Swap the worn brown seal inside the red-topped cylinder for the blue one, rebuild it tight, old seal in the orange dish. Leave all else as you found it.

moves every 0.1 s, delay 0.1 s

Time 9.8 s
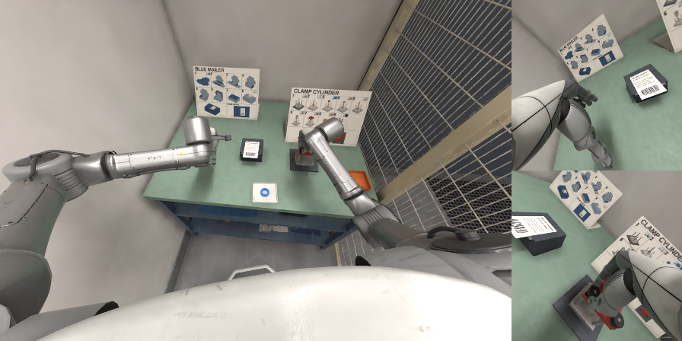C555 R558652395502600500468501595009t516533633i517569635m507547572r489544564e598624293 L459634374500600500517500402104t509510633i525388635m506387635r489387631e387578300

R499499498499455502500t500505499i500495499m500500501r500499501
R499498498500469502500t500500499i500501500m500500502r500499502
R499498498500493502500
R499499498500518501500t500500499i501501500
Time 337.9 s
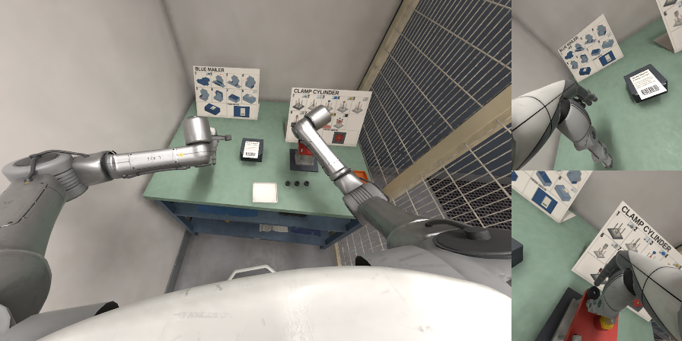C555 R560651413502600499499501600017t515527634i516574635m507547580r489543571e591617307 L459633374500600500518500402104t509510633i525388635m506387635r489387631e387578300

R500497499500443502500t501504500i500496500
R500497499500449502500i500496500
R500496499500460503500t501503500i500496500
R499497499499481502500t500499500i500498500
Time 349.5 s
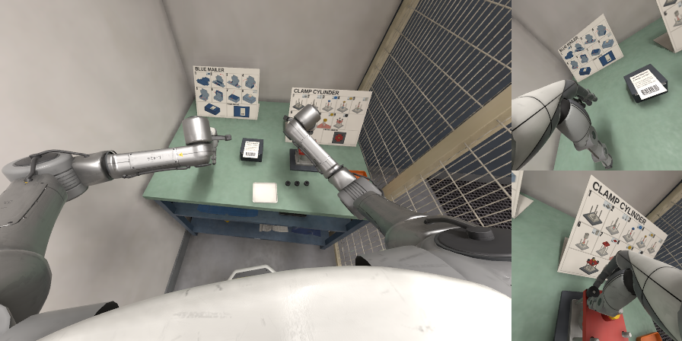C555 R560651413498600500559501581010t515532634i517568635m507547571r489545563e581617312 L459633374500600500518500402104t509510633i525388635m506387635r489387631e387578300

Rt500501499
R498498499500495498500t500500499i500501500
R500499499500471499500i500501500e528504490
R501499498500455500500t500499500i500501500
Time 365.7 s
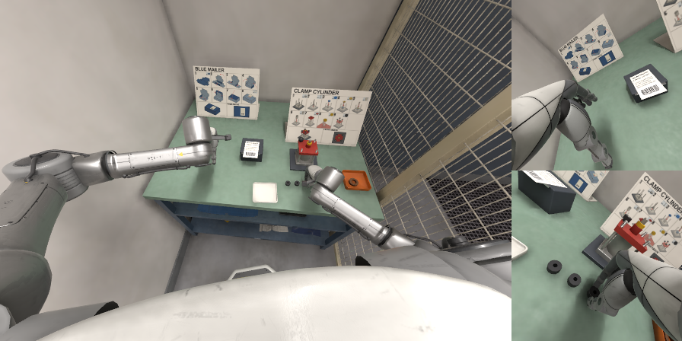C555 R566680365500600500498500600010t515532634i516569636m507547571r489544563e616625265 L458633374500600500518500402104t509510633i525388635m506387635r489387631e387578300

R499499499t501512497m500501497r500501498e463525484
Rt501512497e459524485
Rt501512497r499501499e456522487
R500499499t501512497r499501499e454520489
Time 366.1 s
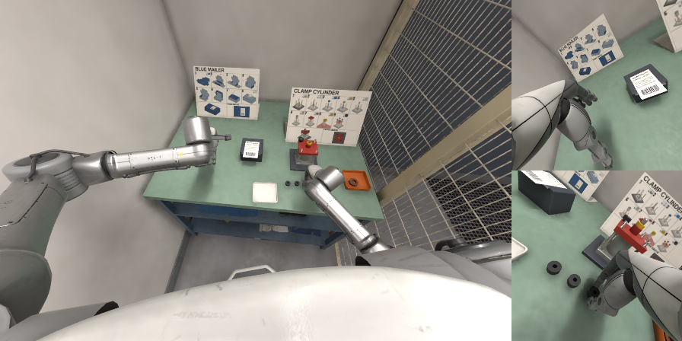C555 R566680365499600500498500600010t515532634i516569636m507548568r489545561e604632259 L459633374500600500518500402104t509510633i525388635m506387635r489387631e387578300

Rt501512497e453517492
Rt501512497r500501500e464512496
Rt501512497
Rt501512497
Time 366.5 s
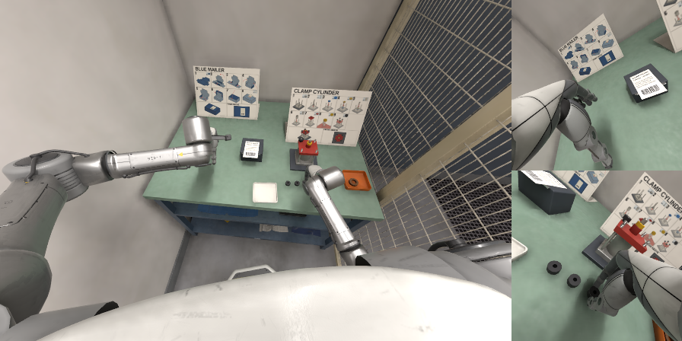C555 R567680365499600500498500600010t515532634i516569636m507548568r489547560e587639254 L459633374500600500518500402104t509510633i525388635m506387635r489387631e388578300

Rt501512497
Rt501512497
Rt501512497
R500493499t501512497
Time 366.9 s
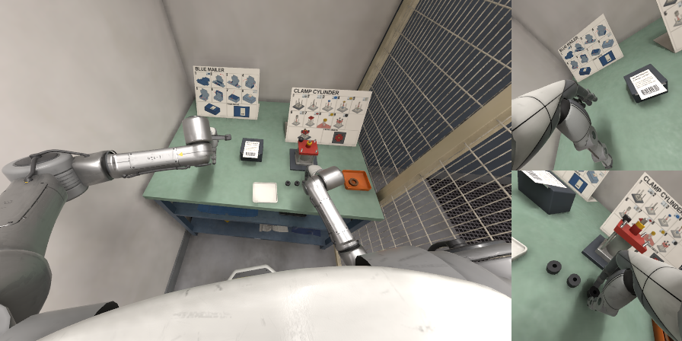C555 R566680365500600500498500600010t515532634i516569636m507548568r489547560e586640254 L459633374500600500518500402104t509510633i525388635m506387635r489387631e387578300

R500485499500499500500t501512497
R500475500500495500500t501512497
R500467500500490500500t501512497
R501462502500486500500t501512497
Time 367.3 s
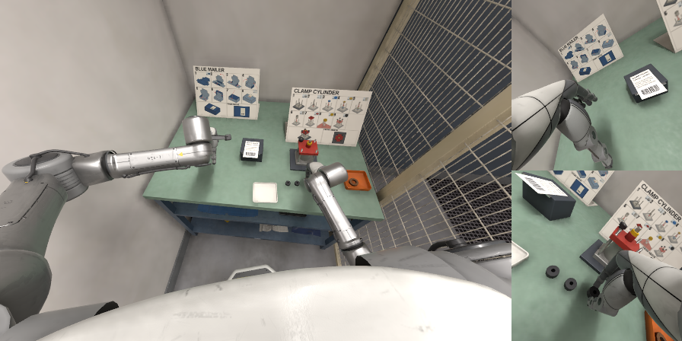C555 R567673365500600500493500600010t515532634i516569636m507548568r489547560e589639255 L459633374500600500518500402104t509510633i525388635m506387635r489387631e388578300

R501463503500483500500t501512497
R502466504500482500500t501512497
R502469505499481501500t501512497
R503471507499481501500t501512497
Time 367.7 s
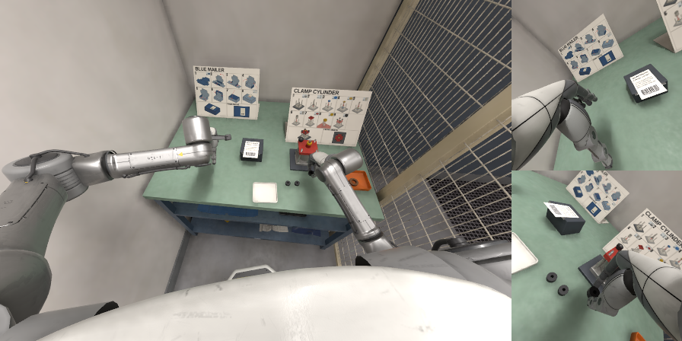C555 R567658366501600501469500595010t515532634i516569636m507548568r489547560e600634262 L459633374500600500518500402104t509510633i525388635m506387635r489387631e387578300

R504472509500482501500t500512497
R504474511500482501500t500512497
R505476513500482500500t500512497
R507479516499482500500t500512497
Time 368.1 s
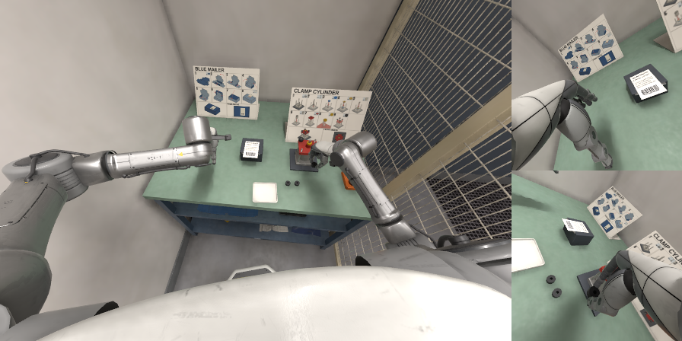C555 R568647371500600500445500583010t515532634i516569636m507548568r489547560e612625272 L459633374500600500518500402104t509510633i525388635m506387635r489387631e387578300

R508481520499482500500t500512497e513477532
R509486525500482501500t500512497
R510492529500482501500t500512497
R511500531500484501500t500512497
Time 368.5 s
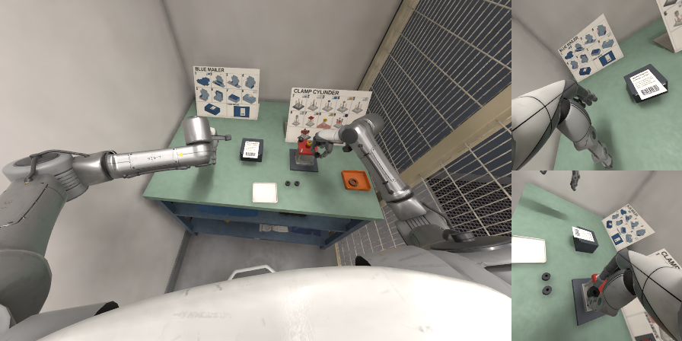C555 R572641382500600499422501563010t515532634i516569636m507548568r489547560e619613288 L458634374500600500518500402104t509510633i525388635m506387635r489387631e387578300

R511505530501486500500t500512497
R509507524501490500500t500512497
R506506516500495500500t500512497
R502504508500498500500t500512497
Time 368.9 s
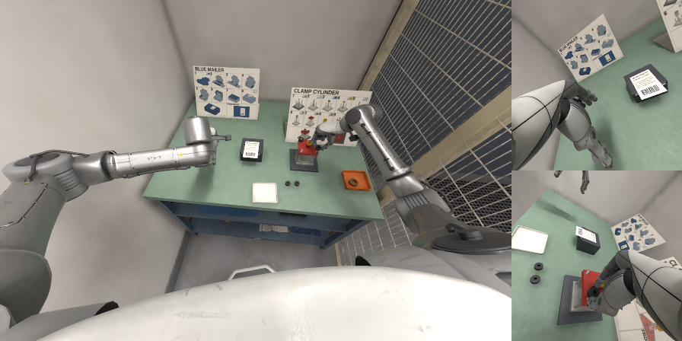C555 R576644392500600499414500551010t515532634i516569636m507548568r489547560e617608297 L459634374500600500518500402104t509510633i525388635m506387635r489387631e387578300

Rt500512497
Rt500512497
Rt500512497
Rt500512497
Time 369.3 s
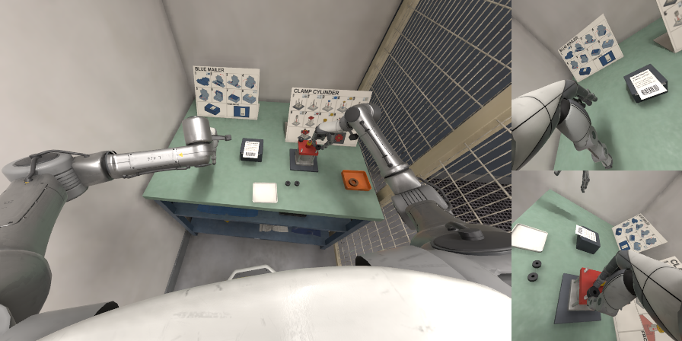C555 R576645394500600499413500550010t515532634i516569636m507548568r489547560e616607299 L458633374500600500518500402104t509510633i525388635m506387635r489387631e387578300

Rt500512497
Rt500512497i502488496
Rt500512497
Rt500512497
Rt500512497i502489497
Rt500512497
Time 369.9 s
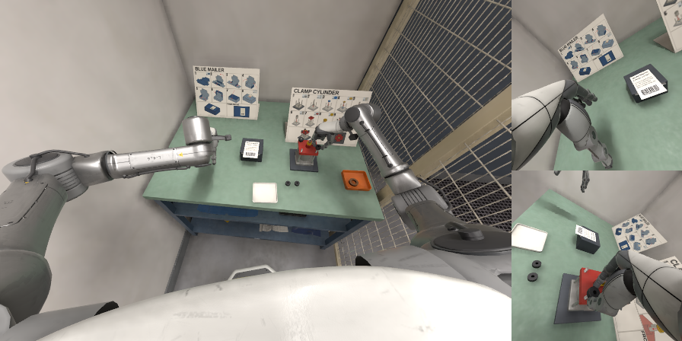C555 R576645394500600500413500550010t515532634i517568635m507548568r489547560e616607299 L459633374500600500518500402104t509510633i525388635m506387635r489387631e387578300

R499498499t500512497
Rt500512497
Rt500512497
Rt500512497
Rt500512497
R499500498t501516495i502485495
R499503499t501517495i502484495
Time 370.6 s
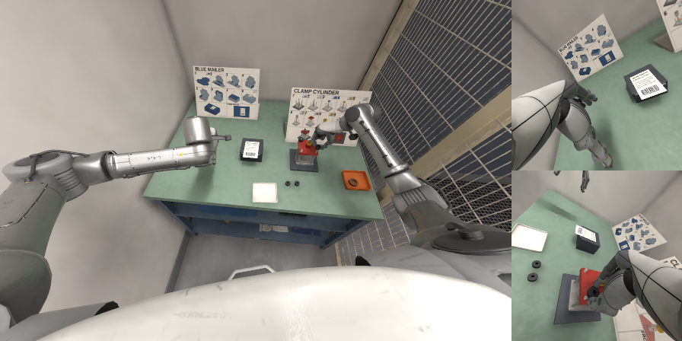C555 R576645394500600499413500550010t515532634i517568635m507548568r489547560e616607299 L459633374500600500518500402104t509510633i525388635m506387635r489387631e387578300

R499506499t501517495i502483495
R499507499t501517495
R499507499t501517495i503483494
R499507499t501517495
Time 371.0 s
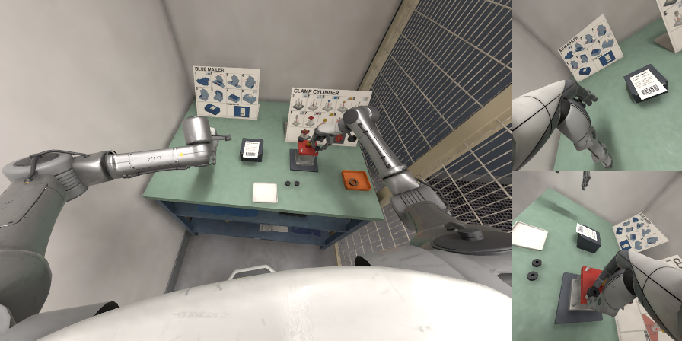C555 R576648394500600499413500550010t516532634i517568635m507548568r489547560e616608299 L459633374500600500518500402104t509510633i525388635m506387635r489387631e387578300

R499505499501505500500t501517495
R499502499501515500500t501517495
R499499498500528500500t501518495e490519484
R499498499500543499500t501518495
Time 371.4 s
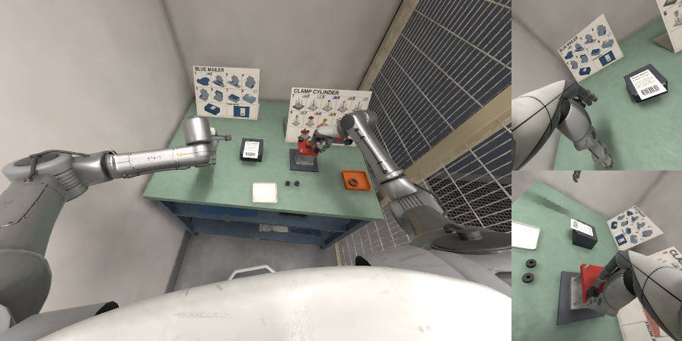C555 R576650394500600499426500567010t515531634i518567635m507548568r489547560e614613294 L458634374500600500518500402104t509510633i525388635m506387635r489387631e387578300

R499499499501553499500t501518495i501485495e467535480
R498498499501557499500t501518495
R498498499501557499500t502518495
R498498500501557499500t502518495
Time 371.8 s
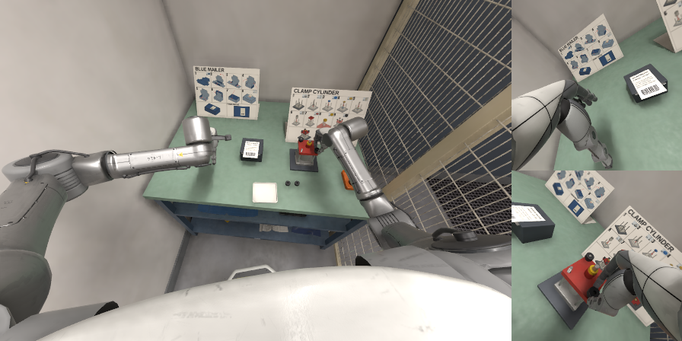C555 R576650394499600499486501599010t515532634i516568635m507548568r489547560e603624288 L458633374500600500518500402104t509510633i525388635m506387635r489387631e387578300

R498498500501557499500t502518495
R499498500500557498500t502518494
R498498500499553498500t501511497i502491497
R498498500499543498500t500502500i500499500
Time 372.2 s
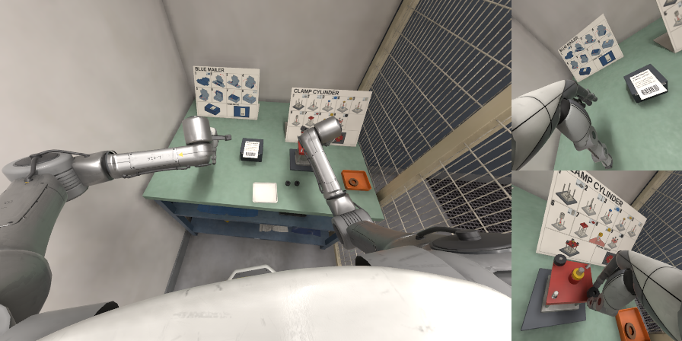C555 R576650394498600500563501577010t515531634i517567635m507548568r489547560e579631291 L459633374500600500518500402104t509510633i525388635m506387635r489387631e387578300

R498498499500525498500t500499500i500501500
R499498499500499498500e503498503
R500498498500475499500t500499500i500500499
R501499498499457500500t500498500
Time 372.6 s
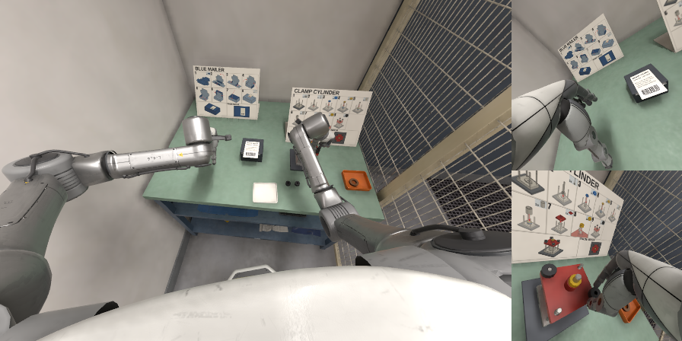C555 R576650394500600500578500563013t515530634i516570635m507548568r489547560e570629296 L459634373500600500518500402104t509510633i525388635m506387635r489387631e388578299

R501499498500447500500t499496500i500503500
R501499499500443500500e557493483
R500499499500443501500m500500502r500499502
R500499499500443502500i500501500m500499506r500498506
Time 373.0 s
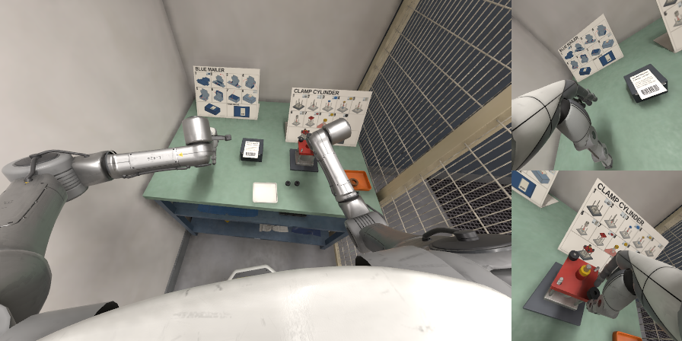C555 R576650394502600499513501599018t515526634i517573635m507548568r489547560e589629289 L459633374500600500518500402104t509510633i525388635m506387635r489387631e387578300

R500499498500443502500t501505500i500499501m500499512r501497511
R501498498500443502500t501507500i500497500
R501496499500447502500i500495500e532463524
R501496499500458503500t500502499i500498499r500500501
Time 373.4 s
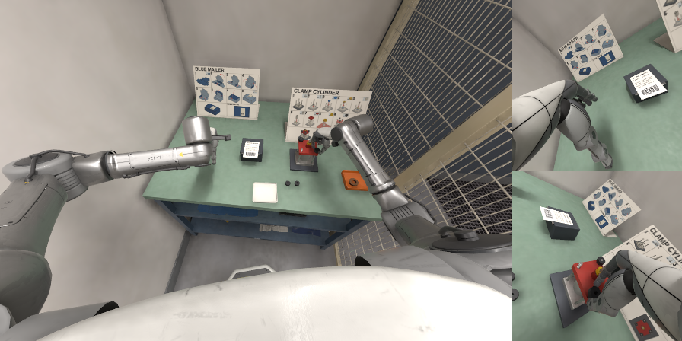C555 R576650394502600500436502577012t515530635i517571635m507547580r490543571e611617291 L458633374500600500518500402104t509510633i525388635m506387635r489387631e387578300

R499496500500475502500t500506498i500494498m500500499r500500499
R499497499500500501500t501513496i502488496m500500496r500500497
R499498499500524501500t501517495i502485496
R499498498500542501500t501517495m500500497r500500497
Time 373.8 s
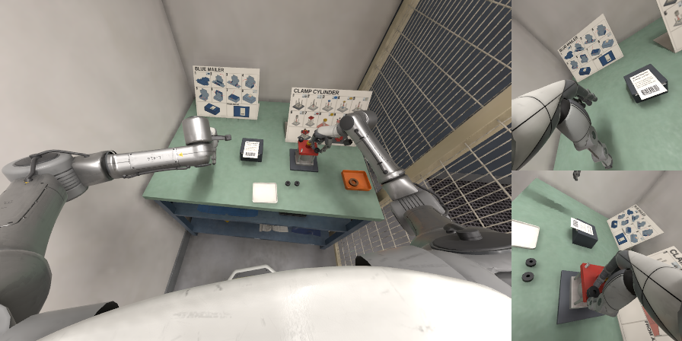C555 R576650394501600500422501562010t515532634i517569635m507547577r490544570e616610296 L458634373500600500518500402104t509510633i525388635m506387635r489387631e387578299

R499497498501553500500t501516495m500500497r500500497e468535480
R498498499501557499500t501516495m500500497r500500497
R498498499501557499500t501515495i502485495m500500497r500500497
R498497500501557499500t501515495m500500497r500500497
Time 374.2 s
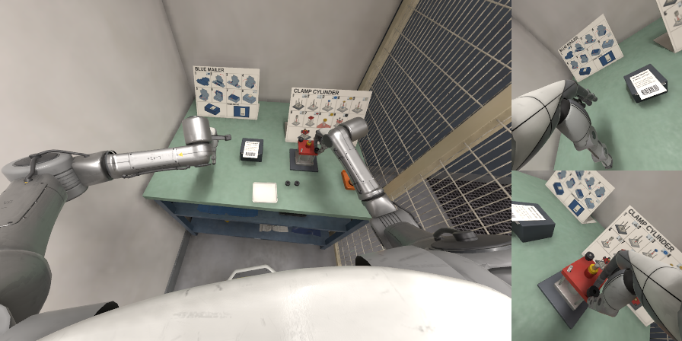C555 R576650394499600499486501599009t516532634i516569635m507547574r490544566e604623288 L458633374500600500518500402104t509510633i525388635m506387635r489387631e387578300

R498498500500558499500t501516495m500500497r500501497
R498497500500558499500t501516496m500500497r500501497
R498497500500553498500t500510498i501492498m500500499r500500499
R498497500500542497500t500502500i500499500m500500501r500499501
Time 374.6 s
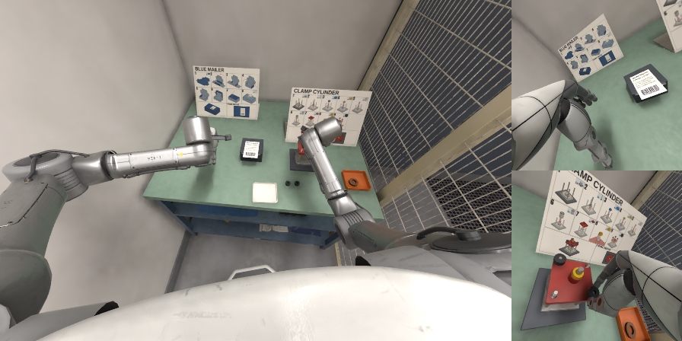C555 R576650394498600500564501577010t515531634i517568635m507548570r490545562e581630291 L459633374500600500518500402104t509510633i525388635m506387635r489387631e387578300

R498497499500524498500t500500499i500501500m500500502r500499502
R498498499500499499500i500501500
R500499499499476499500t500499500e523502491
R501499499499458499500i500500499
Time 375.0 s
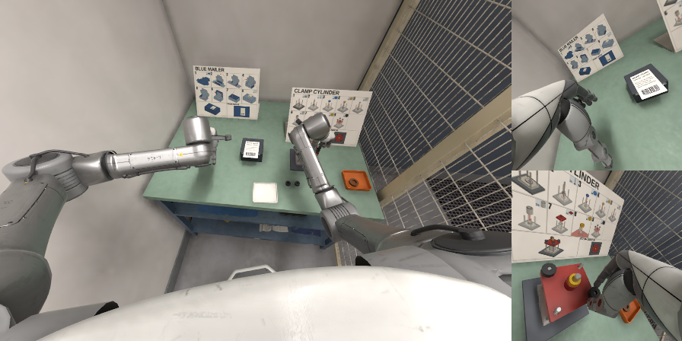C555 R576650394500600500578500563012t515530633i516571635m507547572r490543564e571629296 L459634373500600500518500402104t509510633i525388635m506387635r489387631e388578300

R501499498500448500500t500498500i500501499
R500499498500444501500i500501500
R500499499500442501500e561483490
R500498499500442502500t500499500i500501501m500499503r500500504
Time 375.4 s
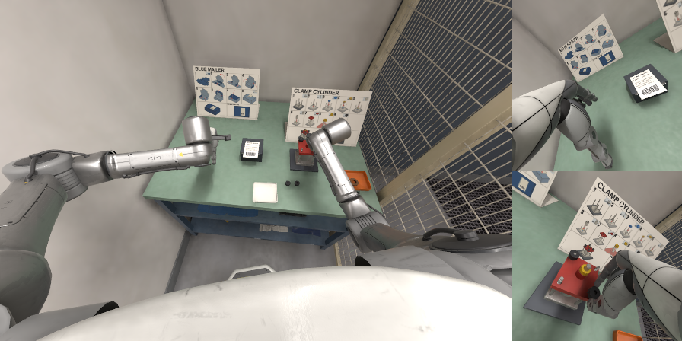C555 R576650394501600499514501599015t515528634i516572635m507548572r490543564e589629289 L459633374500600500518500402104t509510633i525388635m506387635r489387631e387578300

R501498499500442502500t500501501m499500508r500500508
R500498499500443502500t501503501i500497501e543462516
R500497499500447503500t501504500i500495500
R500496499500458503500t500503500i500495500m500500502
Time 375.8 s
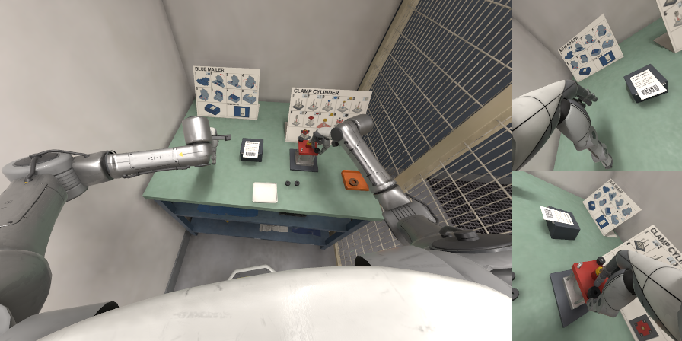C555 R576651394502600499436502576013t515530635i517571636m506547579r490543571e612616291 L458633374500600500518500402104t509510633i525388635m506387635r489387631e387578300

R500496499500476502500t500505499i500496499m500500501r500500499
R500497499500501501500t501511497i501490497m500500497r500500497
R499498499500524501500t502517495i503484494
R499498498500542501500t501517495m500500497r500500497e482529480
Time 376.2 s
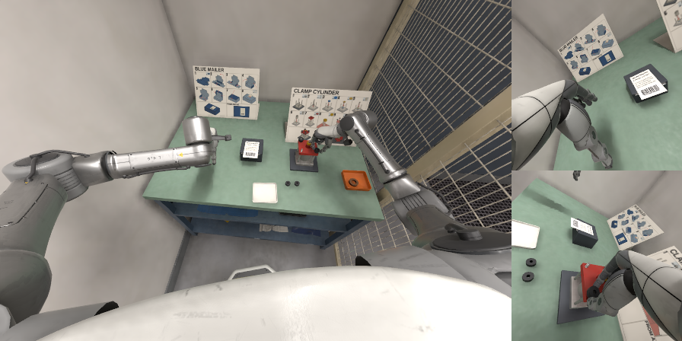C555 R576650394501600499422501562010t515532634i517568635m507547578r490543570e617609296 L459634373500600500518500402104t509510633i525388635m506387635r489387631e387578299

R499498498501553500500t501518495i502484495m500500497r500500497
R498497499501557499500t501517495m500500497r500500497
R498497499501557499500t501517495m500500497r500500497
R498498500501557499500t501517495m500500497r500500497
